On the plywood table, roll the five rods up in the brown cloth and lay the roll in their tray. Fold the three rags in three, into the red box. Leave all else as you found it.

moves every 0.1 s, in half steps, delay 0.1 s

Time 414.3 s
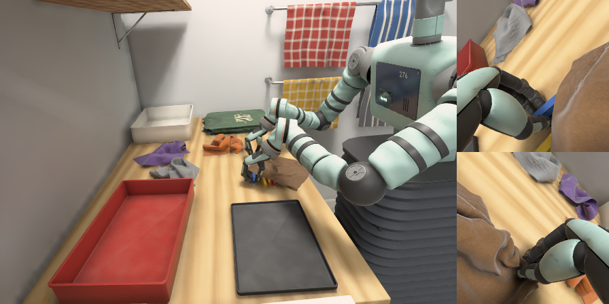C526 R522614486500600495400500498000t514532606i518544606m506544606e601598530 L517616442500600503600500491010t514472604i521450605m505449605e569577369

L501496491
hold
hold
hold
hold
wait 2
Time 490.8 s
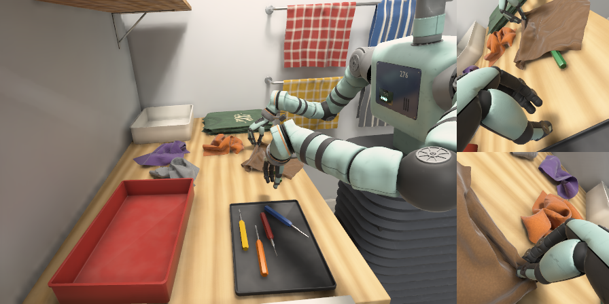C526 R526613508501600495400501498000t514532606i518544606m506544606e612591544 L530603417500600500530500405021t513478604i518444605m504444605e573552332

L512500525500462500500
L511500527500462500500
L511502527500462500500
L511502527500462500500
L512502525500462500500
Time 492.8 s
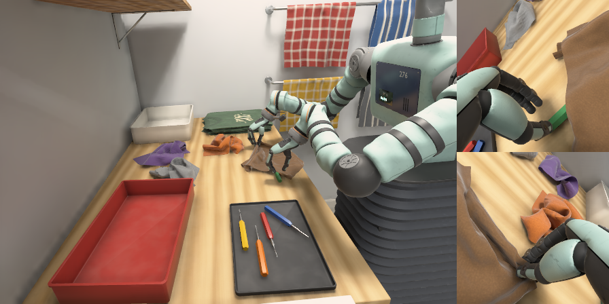C526 R526613508501600495400501498000t514532606i518544606m506544606e612591545 L539608443500600500600500505021t513478604i518444605m504444605e566572370

hold
L501504498
L500510500500498500500
L502516501
L502520501
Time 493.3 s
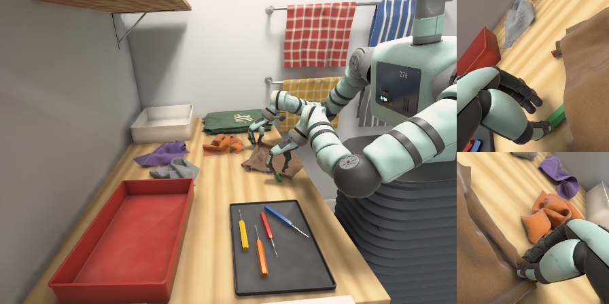C526 R526613508501600495400501498000t514532606i518544606m506544606e612591544 L539610444500600500600500506021t513478604i518444605m504444605e566573370

L502522501500498500500
L502520501
L502514501
L502510501
hold
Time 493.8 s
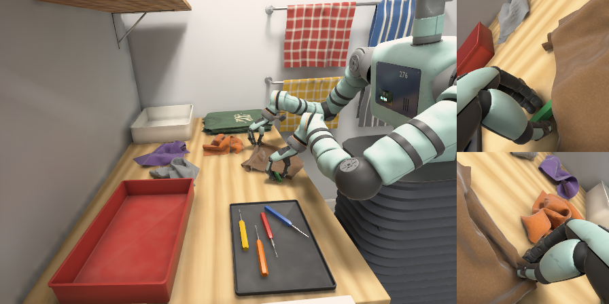C526 R526613508501600495400501498000t514532606i518544606m506544606e612591545 L538615444500600500600500507021t513478604i518444605m504444605e568575371

hold
hold
Lt500496500i500504500m500505500
hold
Lt500496500i500504500m500505500
Lt500496500i500505500m500505500
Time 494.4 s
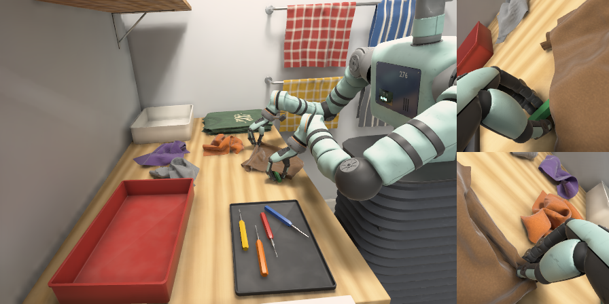C526 R526613508501600495400501498000t514532606i518544606m506544606e612591544 L538616445500600500600500507015t513475604i518447605m504448605e568575371

Lt500501500m499500500
Lt500499500i500501500m500501500
Lt501491497i500504498m500503498
Lt502483495i499508497m500506498
Lt502480493i499511496m500507497
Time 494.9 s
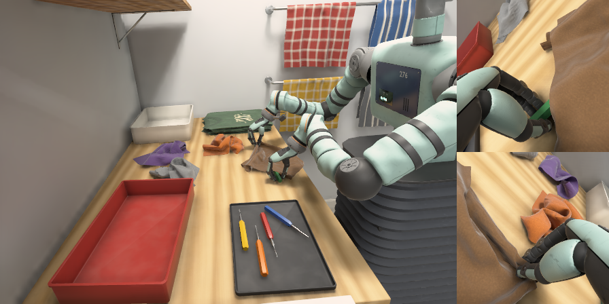C526 R526613508501600495400501498000t514532606i518544606m506544606e612591544 L538616444500600500600500507013t513475604i518450605m504449606e568575371

hold
Li500512496m500507497
hold
hold
hold
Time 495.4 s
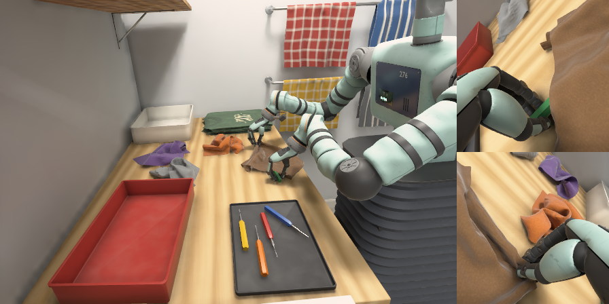C526 R526613508501600495400501498000t514532606i518544606m506544606e612591544 L538616444500600500600500507010t513473604i518450605m503450605e568575371

hold
hold
L504496488
L505494479
L504494469
L505492462
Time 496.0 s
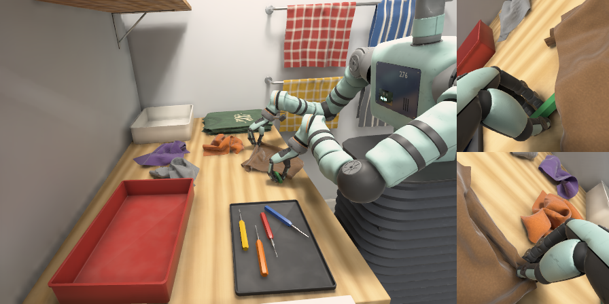C526 R526613508501600494400501498000t514532606i518544606m506544606e612591544 L539616442500600500600500506010t513473604i519450605m503450605e568575369

L506492460e502492462
L504492459500498500500e503490461
L503490461
L505490462
L503490461
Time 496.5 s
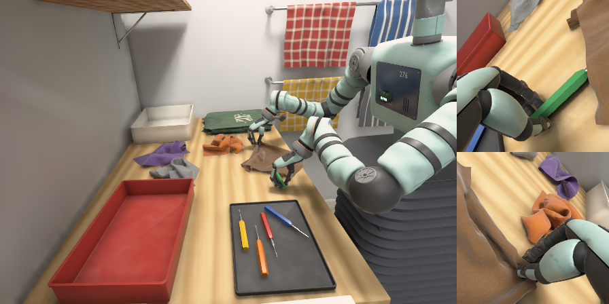C526 R526613508501600494400501498000t514532606i518544606m506544606e612591545 L539614431500600500600500507010t513473604i519450605m503450605e570574358

L503488461
L503486461
L503486461
L503486461
L503486461e509480462
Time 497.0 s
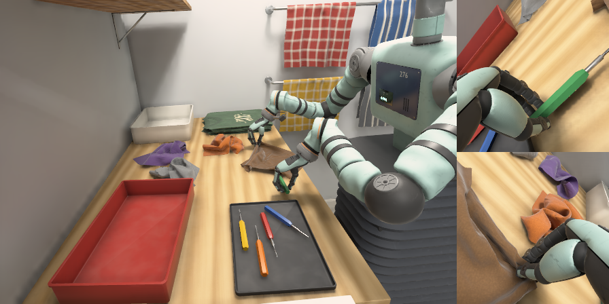C526 R526613508501600494400501498000t514532606i518544606m506544606e612591545 L540611420500600500600500507010t513473604i519450605m503450605e572571348

L502486462e509478462
L502486462e511482464
L503488471
L501490481
L500494490500500500500
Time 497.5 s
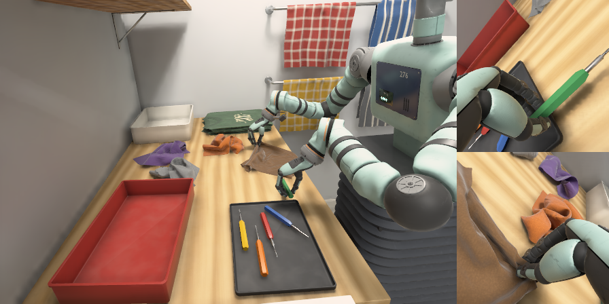C526 R526613508501600495400501498000t514532606i518544606m506544606e612591544 L540608411500600500600500507010t513473604i519450605m503450605e575567338

hold
hold
L501496481
L499494463
L496492446
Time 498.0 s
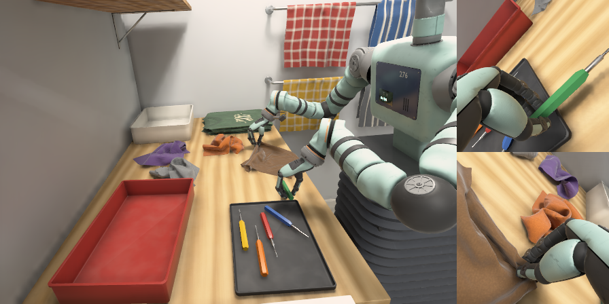C526 R526613508501600494400501498000t514532606i518544606m506544606e612591545 L540608407500600500600500507010t513473604i519450605m503450605e577566336

L493492432500502500500
L492492427t500482494i498512495m501507497
L492490427
L494492428500502500500
L492492427e545454453
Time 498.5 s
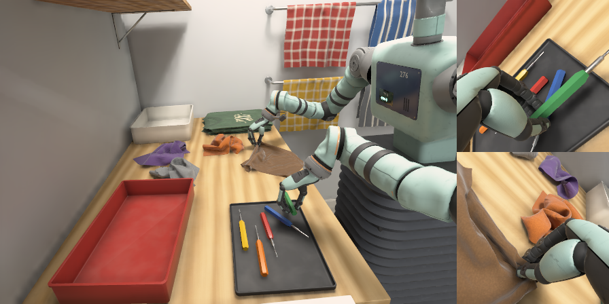C526 R526613508501600495400501498000t514532606i518544606m506544606e612591545 L537606388500600500600500506011t512473604i517450605m503450605e587557321

L492496427e543454459
L494498428
L497502427500502500500
L497506427
L495506426
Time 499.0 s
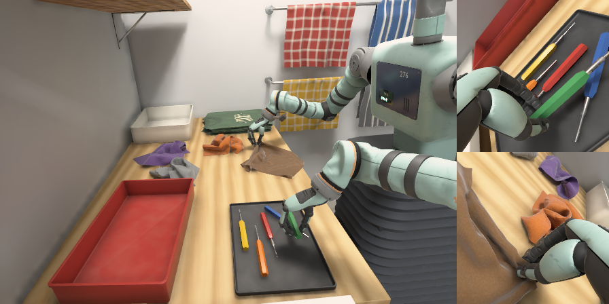C526 R526613508501600495400501498000t514532606i518544606m506544606e612591544 L535607368500600500600500504011t512473604i517450605m503450605e600546310

L496508429
L495516433
L496522439500502500500
L499526463
L502528490t503482493
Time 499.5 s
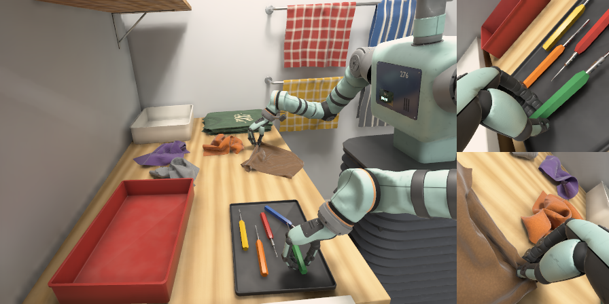C526 R526613508501600495400501498000t514532606i518544606m506544606e612591544 L534612349500600500600500503011t512473604i517450605m503450605e609539306

L502516501
hold
L502498501
hold
hold
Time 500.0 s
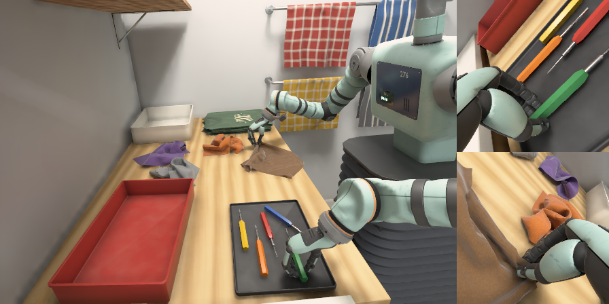C526 R526613508501600495400501498000t514532606i518544606m506544606e612591544 L534615349500600500600500503010t512473604i517450605m503450605e610541306

Lt501486496i500508497m500505498
Lt500495499i500503499m500502499
Lt500501500i500499500m500499500
Lt500501500i500499500
Lt500501500i500498500m500498500
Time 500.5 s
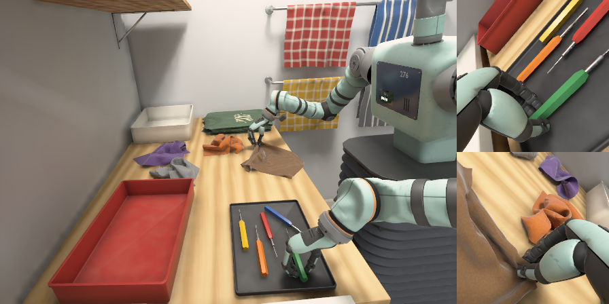C526 R526613508501600495400501498000t514532606i518544606m506544606e612591544 L534615349500600500600500503013t512475604i517449605m503449605e610541306

Lt500502500i500498500m500497500
Lt500503500i500496500m500496500
Lt500503500
Lt500503500
Li499498500
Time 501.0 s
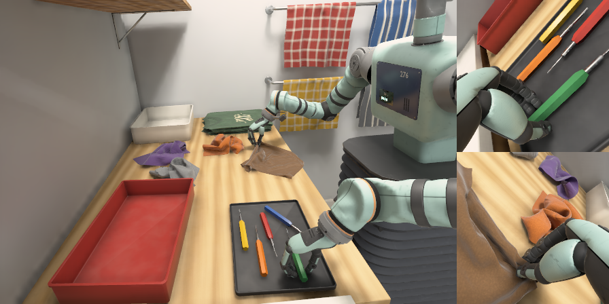C526 R526613508501600495400501498000t514532606i518544606m506544606e612591544 L534615349500600500600500503019t512478604i517446605m503445605e610541306

Lt501502499
hold
Lt501500500
Lt500498500
hold
Li501500500
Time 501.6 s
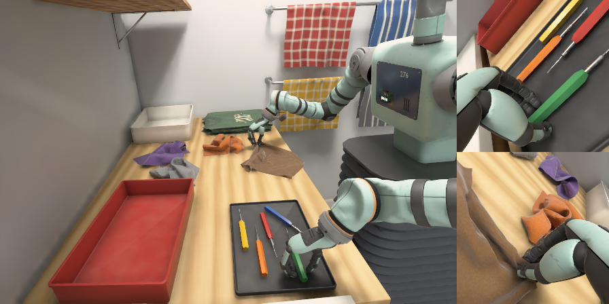C526 R526613508501600495400501498000t514532606i518544606m506544606e612591544 L534615349500600500600500503021t513478604i516445605m503445605e610541306

hold
hold
hold
L502498501
Li500501500
L501498503
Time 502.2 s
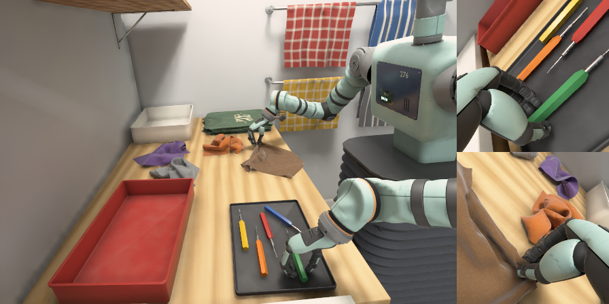C526 R526613508501600495400501498000t514532606i518544606m506544606e612591544 L534615349500600500600500503020t513478604i517445605m503445605e610541306

hold
hold
Lm501499501
L503488499i499500501
L503470499
L502458501t500500501i500499500m500499500
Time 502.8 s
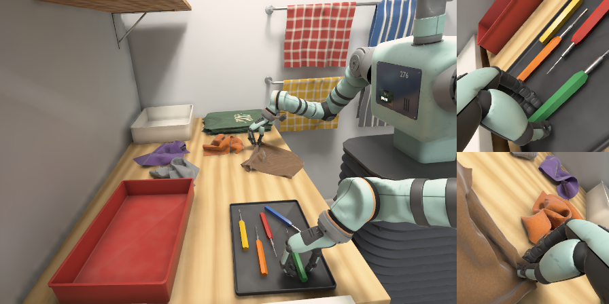C526 R526613508501600495400501498000t514532606i518544606m506544606e612591544 L534614349500600500600500503020t513478604i517445605m504445606e610541306

L502454501i501499500
L502462501
Li501499500m499500499
L501494498
hold
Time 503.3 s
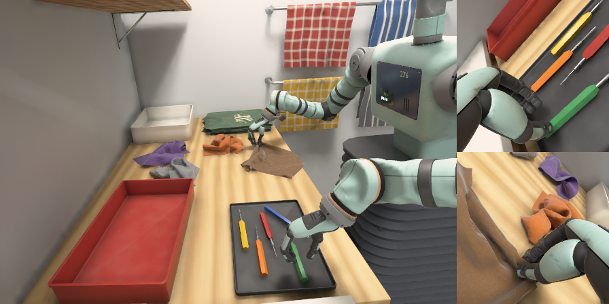C526 R526613508501600495400501498000t514532606i518544606m506544606e612591544 L534606349500600500600500503021t513478605i517444606m504444606e611535305

L502498501499500502500
L502498501
hold
L504496508500504500500t500505500i500494500m500494500
L507496522500514500500t500507500i500492500m500492500
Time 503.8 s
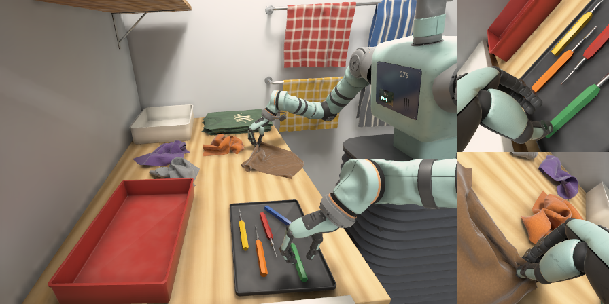C526 R526613508501600495400501498000t514532606i518544606m506544606e612591544 L534606349500600500600500503021t513478605i517444605m503444605e611535305

R501498498 L508496537500524500500
L509494550500530500500
L511494558500536500500
L513496562500538500500t500501500
R501498498 L512494560500536500500
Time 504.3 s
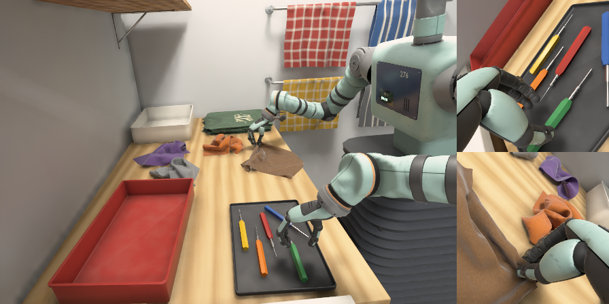C526 R526613508501600495400501498000t514532606i518544606m506544606e612591544 L535605360500600500598500479035t512484605i517436605m503436605e608537306

L511494561503536499500e474506509
R503496499 L511494561503538499500e470504511
R503496499 L512496560500538500500
R501498498 L512496560500536500500
L512494560501536498500
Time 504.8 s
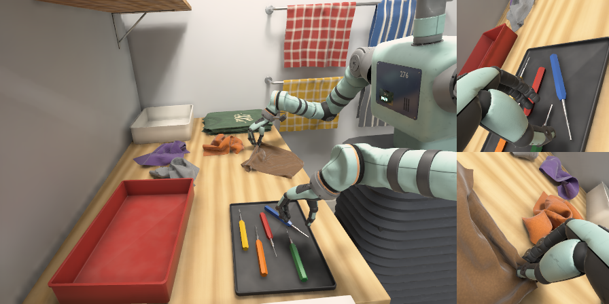C526 R526613507501600495400501498000t514532606i518544606m506544606e612592544 L538604377500600500584500446036t512485605i517436605m503436605e601539308

R501498498 L512494560501538498500
L512494560500538500500
R504496498 L512494560500536500500
L512494560500536500500
R501498498 L512494560502538501500
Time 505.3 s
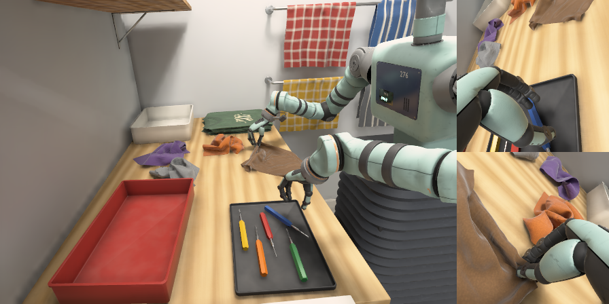C526 R526613507501600495400501498000t514532606i518544606m506544606e611592544 L541604394500600499560499420036t512485605i517436605m503436605e591542314

R501498498 L512496560503538499500
L512496560501536498500
R501498498 L512494560500536500500
L512494560500536500500
R502496497 L512496560500536500500
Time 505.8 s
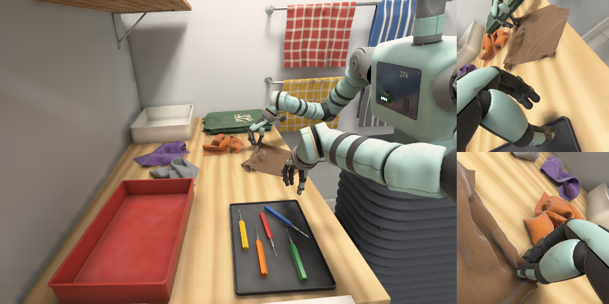C526 R526613507501600495400501498000t514532606i518544606m506544606e611592544 L544603411500600500527500404036t512485605i517436605m503436605e579545323

L512498560500538500500
L512500557502538501500
R502498497 L512504557502536501500
R502498494 L512506557500536500500
L513508555500536500500
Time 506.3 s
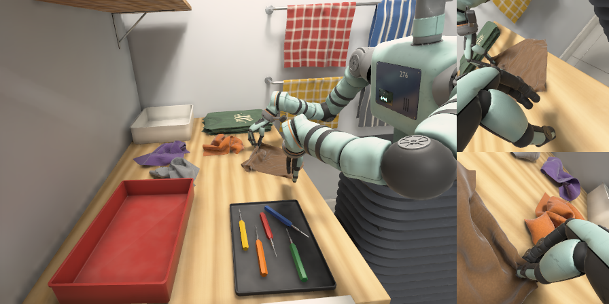C526 R526613506501600495400501498000t514532606i518544606m506544606e611592543 L547604427500600500491500400036t512485605i517436605m503436605e568549337

R502496497 L511508554500536500500
R503496495 L511510554500538500500
R502498494 L511510554502538501500
R502498494502500501500 L511514551502534501500
R502498494 L511520544500530500500
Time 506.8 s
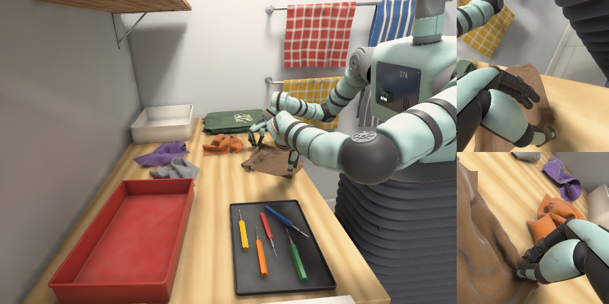C526 R526613505501600495400501498000t514532606i518544606m506544606e611593543 L549607443500600500456500410036t512485605i517436605m503436605e561554356

R501498491 L508526530500520500500
R502498487 L505532513502508501500
L503526502
R502496494 L501510498
R502496497
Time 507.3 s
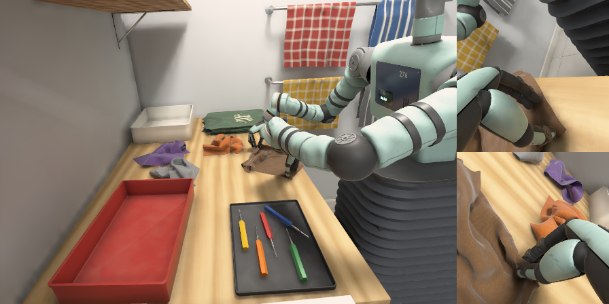C526 R526614503500600495400500498000t514532606i518544606m506544606e610593541 L551615451501600500442500418036t512485605i517436605m503436605e560560366

hold
hold
hold
L502496497
hold
L502496497
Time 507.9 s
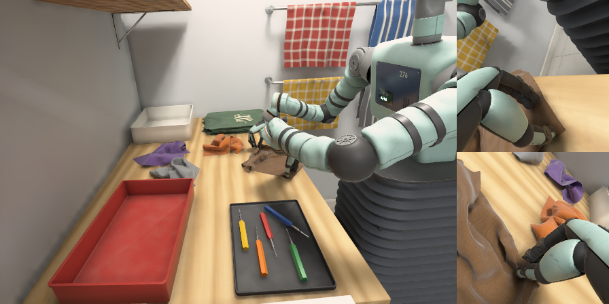C526 R526614503500600495400500498000t514532606i518544606m506544606e610593541 L551616450500600500442500418036t512485605i517436605m503436605e560560366

hold
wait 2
L501500498
L501502498
L504502498
L504502498
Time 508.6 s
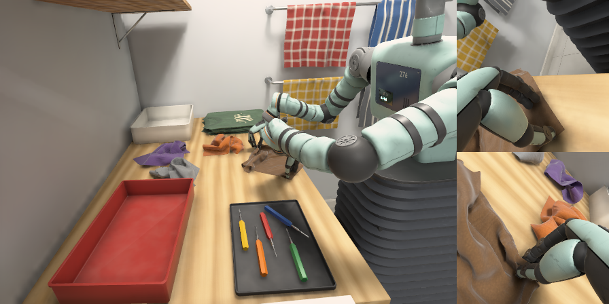C526 R526614503500600495400500498000t514532606i518544606m506544606e610593541 L551616450500600500442500418036t512485605i517436605m503436605e560560366

L501502498
Lt501500500
Li501500500
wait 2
Lt500495500i500505500m500504500
hold
Li500505500m500504500
Lt500495500i500505500m500504500
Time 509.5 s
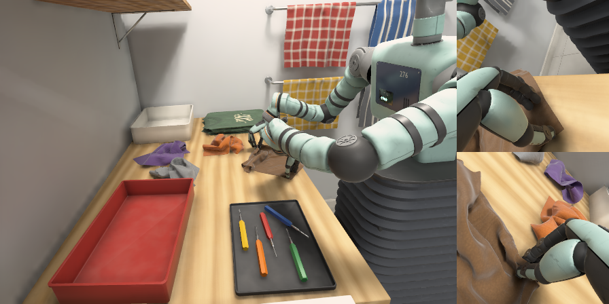C526 R527614503500600495400500498000t514532606i518544606m506544606e610593541 L551616450500600500442500418032t512483605i518439605m503439605e560560366

Li500505500m500504500
Lt500495500i500505500m500504500
Lt501495500i500505500m500504500
Lt501495500i500505500m500504500
Lt501494500i500505500m500504500
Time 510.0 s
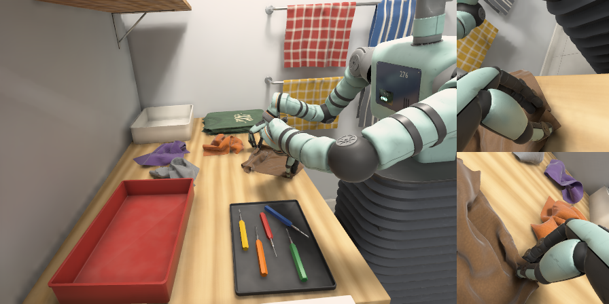C526 R527614503500600495400500498000t514532606i518544606m506544606e610593541 L551616450500600500442500418021t512479605i518446605m503445605e560560366

Lt500494500i500506500m500504500
Lt500494500i500506500m500504501
Lt500494500i500506500m500504501
Lt500493500i500506500m500505500
Lt500493499i500506499m500506499
